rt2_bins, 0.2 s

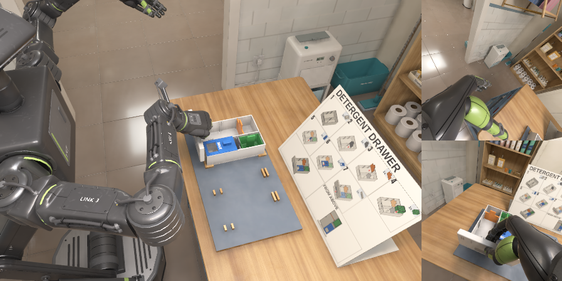R 468 10 134, 0 37 -93, 100 0 0, 10, tips 15 33 124, 23 58 125, 7 59 125, -10 43 56, -22 42 51. L 430 431 308, 61 -59 -52, -43 -80 40, 96, tips 15 12 123, 21 -106 124, 4 -106 125, -13 -107 122, -28 -104 102. Base. Camera 348 -645 892, 16 61 -78, 97 -25 0

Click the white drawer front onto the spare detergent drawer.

0 129 128 124 128 128 128 255 128 128 128 128 128 128 128 128 128 128 128 128 128 128 128 128 128 128 128 128 128 0 128 128 128 128 128 128 128 128 128 128 128 128 128 128 128 128 128 128
